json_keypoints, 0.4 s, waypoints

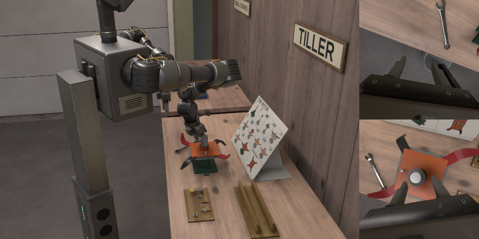R 427 -94 977, 37 1 -93, 0 -100 -1, 60. L 440 260 1021, 0 0 -100, -35 -93 0, 64. Base. Camera -485 -1333 1808, 49 77 -42, 83 -55 -4
{"right": {"points": [382.6, -94.9, 1089.0, 426.9, -53.7, 977.8, 427.1, -134.1, 977.2]}, "left": {"points": [440.7, 260.0, 1140.7, 425.4, 220.6, 1020.7, 455.3, 299.5, 1020.7]}, "base": [0.0, 0.0, 0.000]}

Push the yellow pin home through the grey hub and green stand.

{"right": {"points": [277.2, -112.1, 1076.4, 308.1, -86.7, 960.3, 295.9, -137.6, 957.7]}, "left": {"points": [440.6, 260.6, 1140.9, 425.4, 221.2, 1021.0, 455.3, 300.0, 1020.9]}}
